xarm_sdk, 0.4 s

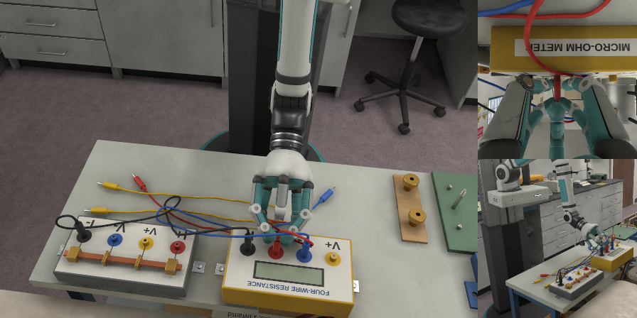R 655 219 100, 86 19 -47, 25 65 71, 24, tips 0 -26 146, 25 -8 147, 1 13 142, 12 -17 93, -12 4 142. Base. Camera 1047 287 739, -63 -22 -75, -34 94 1
arm.set_servo_cartesian([655.4, 219.4, 99.8, 123.5, 31.0, 121.4])
arm.set_gripper_position(130)
arm.move_thumb(0.0, -26.2, 146.2)
arm.move_index(24.8, -7.7, 146.8)
arm.move_middle(1.0, 13.0, 142.5)
arm.move_ring(12.1, -17.3, 93.4)
arm.move_little(-12.5, 3.7, 142.5)
base.move(0.0, 0.0, 0.0)

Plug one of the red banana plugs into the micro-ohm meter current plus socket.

arm.set_servo_cartesian([659.0, 220.2, 112.5, 124.8, 30.8, 122.0])
arm.set_gripper_position(116)
arm.move_thumb(0.0, -26.4, 146.2)
arm.move_index(25.7, -8.7, 146.6)
arm.move_middle(-6.0, -5.5, 129.8)
arm.move_ring(12.1, -17.4, 93.1)
arm.move_little(7.0, 5.0, 129.9)
base.move(-0.2, 0.0, 0.0)
